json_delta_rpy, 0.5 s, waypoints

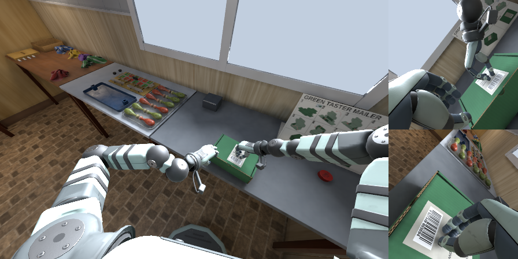R 518 -137 92, -2 9 -100, 59 80 6, 5, tips 12 29 105, 18 47 106, 3 47 105, -11 47 102. L 420 1 185, 35 -25 -90, -75 51 -43, 25, tips 13 -21 104, 17 -58 105, 3 -58 105, -10 -58 102. Base. Camera 128 15 697, 64 14 -76, 21 -98 0

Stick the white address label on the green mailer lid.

{"right": {"position": {"x": -19.8, "y": 23.5, "z": 7.8}, "rotation": {"roll": 0.1, "pitch": -0.1, "yaw": -2.0}, "grip": 0.02, "thumb": {"thumb_x": -0.2, "thumb_y": 2.8, "thumb_z": 0.1}, "index": {"index_x": 0.0, "index_y": 0.9, "index_z": 0.5}, "middle": {"middle_x": 0.0, "middle_y": -0.1, "middle_z": -0.3}, "ring": {"ring_x": 0.0, "ring_y": 0.6, "ring_z": 0.0}}, "left": {"position": {"x": 1.3, "y": 0.5, "z": -0.8}, "grip": 0.30, "thumb": {"thumb_x": -0.3, "thumb_y": 0.3, "thumb_z": 0.1}, "index": {"index_x": 0.0, "index_y": -0.3, "index_z": 0.0}, "middle": {"middle_x": 0.0, "middle_y": 0.6, "middle_z": 0.1}, "ring": {"ring_x": 0.0, "ring_y": -0.1, "ring_z": 0.0}}, "base": {"forward": 0.1, "left": 0.1, "turn_left": 0.0}}
